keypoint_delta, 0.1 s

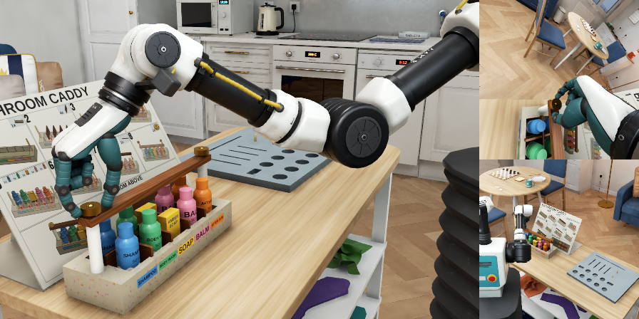R -206 273 625, 1 100 0, -85 1 -53, 17, tips 11 26 124, 21 70 125, 7 45 70, -10 41 62, -22 41 56. Base. Camera 429, 0 32 95, 100 1 0

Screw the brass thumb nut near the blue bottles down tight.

R500500499490499495509499507t487509500i512492500m500500499r500500500l500500500 B500500500
